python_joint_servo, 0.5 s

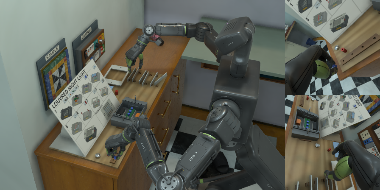R joints 89 59 -88 80 113 -62 -41, 548 -298 143, 0 1 -100, 55 83 0, 36, tips 15 11 124, 15 82 126, 6 43 74, -10 40 66, -22 39 59. L joints 48 63 -55 126 40 -80 51, 451 271 71, 1 14 -99, -100 5 0, 0, tips 15 -37 124, 16 -59 125, 6 -44 67, -10 -40 59, -21 -40 53. Torso joints 355. Base. Camera 60 1225 1181, 22 -76 -61, -96 -29 2
right.servo_j([1.560, 1.028, -1.534, 1.394, 1.974, -1.084, -0.717])
right.gripper.move(0.036)
right.move_thumb(0.015, 0.011, 0.124)
right.move_index(0.015, 0.082, 0.126)
right.move_middle(0.006, 0.043, 0.074)
right.move_ring(-0.010, 0.040, 0.066)
right.move_little(-0.022, 0.039, 0.059)
left.servo_j([0.840, 1.102, -0.962, 2.192, 0.694, -1.393, 0.893])
left.gripper.move(0.000)
left.move_thumb(0.015, -0.037, 0.124)
left.move_index(0.016, -0.059, 0.125)
left.move_middle(0.006, -0.044, 0.067)
left.move_ring(-0.010, -0.040, 0.059)
left.move_little(-0.021, -0.040, 0.053)
torso.move(0.355)
base.move(0.000, 0.000, 0.000)

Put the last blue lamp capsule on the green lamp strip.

right.servo_j([1.560, 1.028, -1.533, 1.393, 1.974, -1.084, -0.718])
right.move_thumb(0.015, 0.012, 0.124)
right.move_ring(-0.010, 0.040, 0.065)
right.move_little(-0.021, 0.039, 0.059)
left.servo_j([0.874, 1.052, -0.975, 2.199, 0.689, -1.451, 0.912])
left.move_thumb(0.016, -0.048, 0.120)
left.move_index(0.018, -0.048, 0.121)
left.move_middle(0.006, -0.045, 0.063)
left.move_ring(-0.010, -0.042, 0.057)
left.move_little(-0.021, -0.041, 0.051)
